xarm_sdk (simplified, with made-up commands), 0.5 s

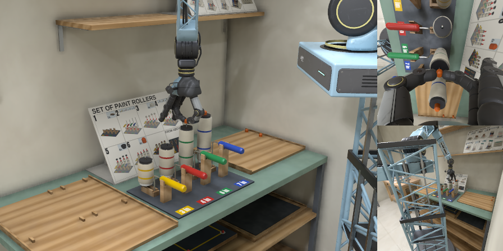R 508 -369 222, -1 3 -100, 71 -70 -3, 10, tips 0 -19 157, 30 105 172, 0 14 160, -30 95 176. Base. Camera 507 1262 750, 0 -95 -32, -100 0 1
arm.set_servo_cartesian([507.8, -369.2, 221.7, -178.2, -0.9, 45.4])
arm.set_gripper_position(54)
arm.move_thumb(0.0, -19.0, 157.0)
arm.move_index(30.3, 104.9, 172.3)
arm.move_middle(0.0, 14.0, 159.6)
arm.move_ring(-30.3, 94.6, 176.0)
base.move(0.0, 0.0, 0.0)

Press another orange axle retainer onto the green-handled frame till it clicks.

arm.set_servo_cartesian([508.2, -368.3, 210.7, -178.3, -0.9, 45.4])
arm.set_gripper_position(0)
arm.move_thumb(0.0, -13.0, 154.1)
arm.move_index(30.3, 107.5, 170.6)
arm.move_middle(0.0, 3.0, 154.1)
arm.move_ring(-30.3, 94.2, 176.1)
base.move(0.1, 0.0, 0.0)
